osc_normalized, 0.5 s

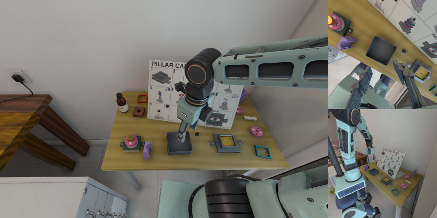R 265 89 174, 0 -1 -100, 81 -58 0, 64. Base. Camera -4 145 622, 63 9 -77, 13 -99 0

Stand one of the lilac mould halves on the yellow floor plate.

[-0.161, 0.576, -0.101, -0.003, 0.002, 0.553, 0.08, 0.000, 0.000, 0.000]
